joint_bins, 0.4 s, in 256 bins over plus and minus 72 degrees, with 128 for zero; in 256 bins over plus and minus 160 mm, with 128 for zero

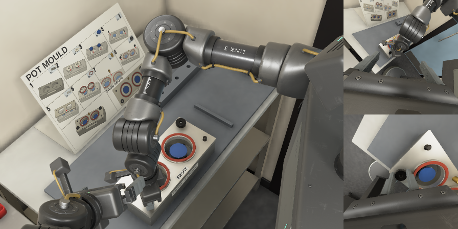R joints 87 15 -111 106 -69 -9 -34, 448 -113 925, 0 0 -100, 56 -83 0, 30. L joints 88 36 -65 118 -62 16 -66, 459 35 1233, -4 -75 -66, -91 -24 32, 110. Torso joints 840. Base. Camera 223 426 2001, 17 -61 -78, -97 -26 -1

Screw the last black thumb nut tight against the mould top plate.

127 129 130 128 127 127 207 36 128 128 128 128 128 128 128 255 128 128 128 128
